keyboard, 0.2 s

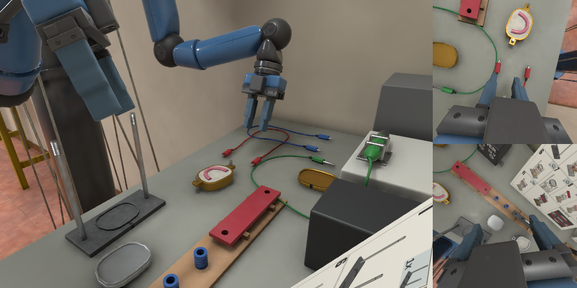R -125 96 326, 37 91 -20, 16 -27 -95, 94. L 87 262 663, -24 91 -33, -81 0 59, 31. Base. Camera 354, -2 42 91, 100 4 0

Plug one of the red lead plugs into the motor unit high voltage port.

B 15 3 -1.0
